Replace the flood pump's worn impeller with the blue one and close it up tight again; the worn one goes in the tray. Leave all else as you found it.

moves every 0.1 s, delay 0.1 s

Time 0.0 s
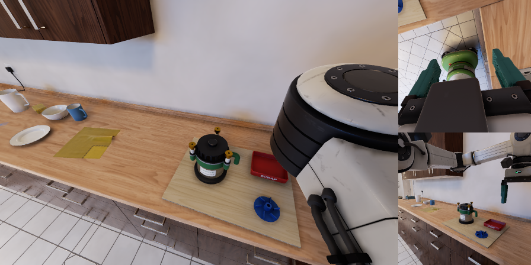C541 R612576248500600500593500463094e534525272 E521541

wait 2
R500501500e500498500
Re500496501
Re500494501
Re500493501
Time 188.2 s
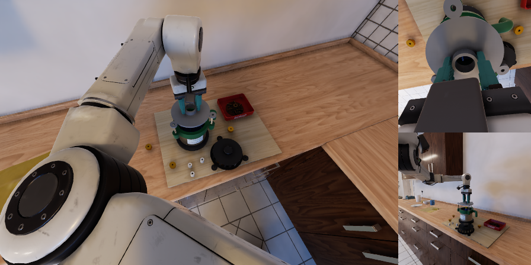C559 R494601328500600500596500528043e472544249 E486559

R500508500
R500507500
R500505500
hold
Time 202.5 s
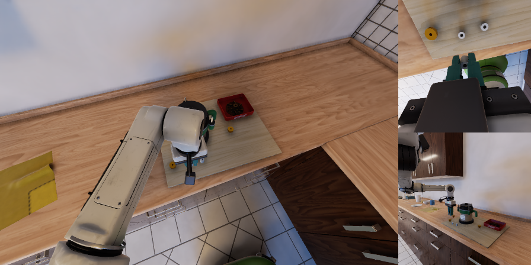C559 R494622289500600501597500526014e468561209 E486559

R496444535499499500500e492469536
R495456545e498474547
R494470556500499500500e504480554
R493485563e510486558
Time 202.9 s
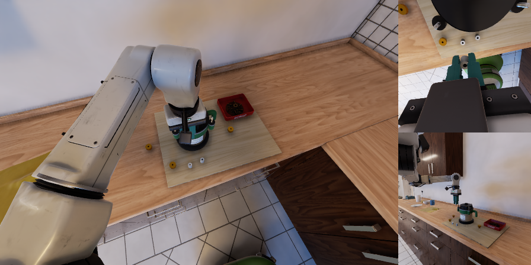C559 R493601305500600499596500527014e465548224 E486559

R493494567501499500500e515490558
R493499567e520492558
R493501566501499501500e525492558
R493505557e526496549
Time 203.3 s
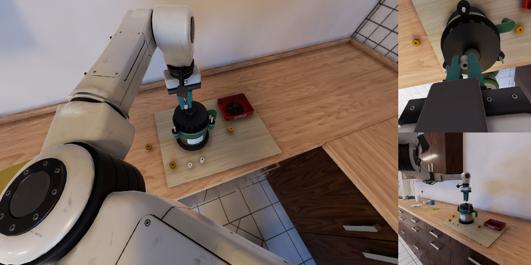C559 R490598333501600499596499528014e472543249 E486559

R495512539e521500535
R497514521
R498509508
hold
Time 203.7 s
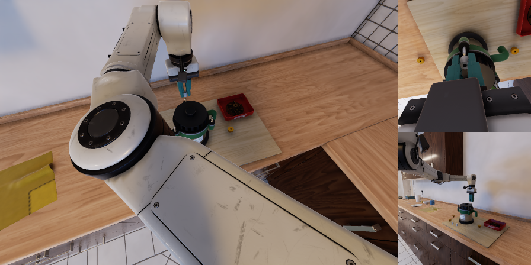C559 R489602347500600500596500528014e481542265 E486559

hold
hold
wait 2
R500503500
R500507500
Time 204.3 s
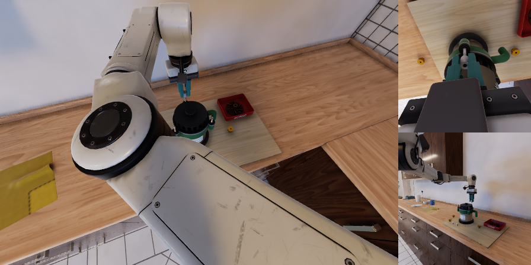C559 R489602347500600500596500528014e481543265 E486559

R500509500
R500510500
R500511500
R500512500
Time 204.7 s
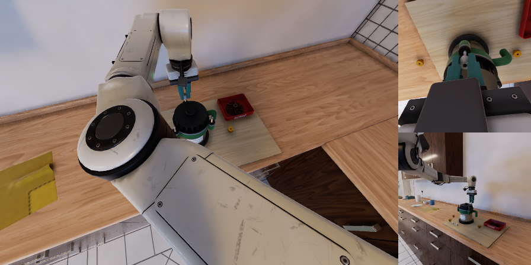C559 R489606347500600500596500528014e481545265 E486559

R501512500
R501511500
R500507500
hold
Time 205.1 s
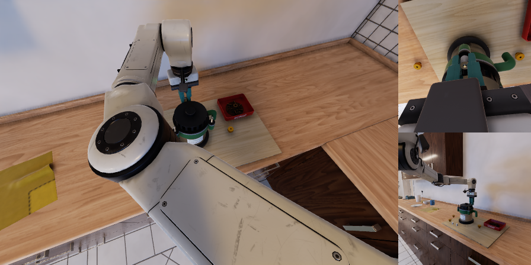C559 R489611347500600500596500528014e482547265 E486559

hold
R500499500500500500527
hold
hold
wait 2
